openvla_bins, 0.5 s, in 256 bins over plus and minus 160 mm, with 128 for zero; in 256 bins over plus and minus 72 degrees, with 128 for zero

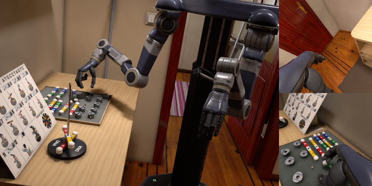R -276 -39 1598, 4 100 2, -89 5 -44, 40, tips 15 20 124, 23 74 125, 7 74 126, -10 40 66, -21 39 59. L 232 126 1067, -12 93 35, 41 -28 87, 96, tips 15 12 123, 21 -106 124, 4 -106 125, -13 -107 122, -28 -104 102. Base. Camera 1417, 12 -93 -35

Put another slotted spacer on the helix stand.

127 128 164 128 128 128 107 128 128 128 128 128 128 128 128 128 128 128 128 128 128 128 128 128 128 128 128 128 255 128 128 128 128 128 128 128 128 128 128 128 128 128 128 128 128 128 128
